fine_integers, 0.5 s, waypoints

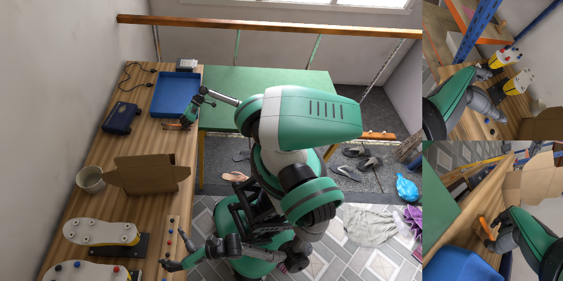R 307 -518 30, 60 -21 -77, 34 94 0, 18, tips 15 24 125, 15 70 125, 7 43 74, -10 40 66, -21 39 59. L 521 141 180, 54 -78 -33, -74 -62 27, 96, tips 15 12 123, 21 -106 124, 4 -106 125, -13 -107 122, -28 -104 102. Base. Camera 501 405 1094, -23 -57 -79, -94 33 3
30662,-51767,3003,4203,24221,-1439,1788,1535,2382,12450,1544,7016,12539,652,4325,7398,-965,4038,6601,-2139,3894,5937,52062,14063,17994,19979,-7027,12201,9600,1504,1196,12310,2112,-10564,12425,398,-10617,12531,-1257,-10692,12154,-2813,-10436,10223,0,0,0

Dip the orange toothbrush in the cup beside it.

30637,-51774,2658,4258,24173,-1626,1001,1532,2975,12457,1543,6529,12541,649,4324,7407,-967,4041,6609,-2120,3895,5947,52058,14068,17997,19976,-7026,12202,9600,1504,1195,12310,2112,-10564,12424,398,-10617,12530,-1257,-10692,12153,-2814,-10436,10222,3,-4,0
